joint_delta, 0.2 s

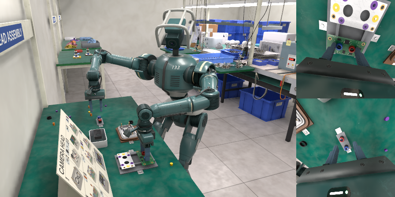R joints 114 54 -119 104 -78 78 0, 456 -278 896, 1 0 -100, 70 -71 0, 45. L joints 87 29 -94 71 -91 84 8, 563 179 834, 0 1 -100, -57 -82 0, 59. Torso joints 315. Base. Camera 1231 717 1434, -74 -57 -36, -61 79 0

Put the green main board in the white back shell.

R500500500501500500500500 L509501503512504510510497 B500500500
